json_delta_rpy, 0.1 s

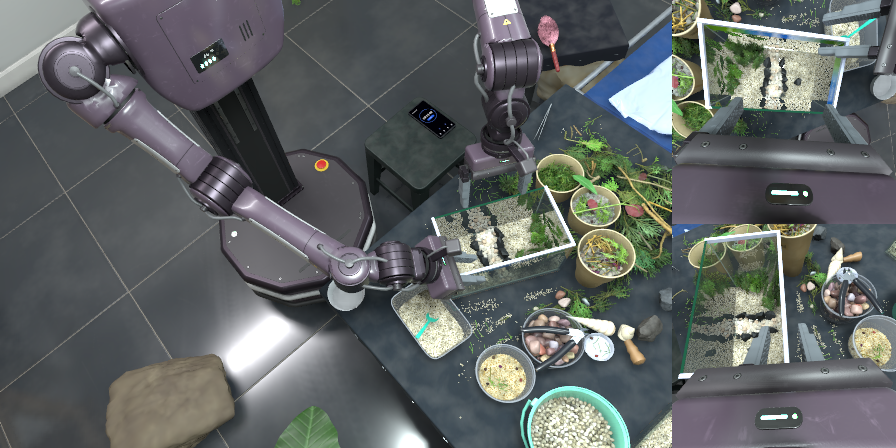R 637 128 153, 33 66 -67, 90 -44 0, 36. L 569 243 227, 18 -18 -97, -44 -89 8, 106. Camera 857 -195 1155, -43 16 -89, 62 76 -16

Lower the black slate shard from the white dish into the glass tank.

{"right": {"position": {"x": -5.2, "y": -11.4, "z": 11.7}, "grip": 0.66}, "left": {"position": {"x": -0.4, "y": 0.7, "z": 2.5}, "grip": 1.00}}
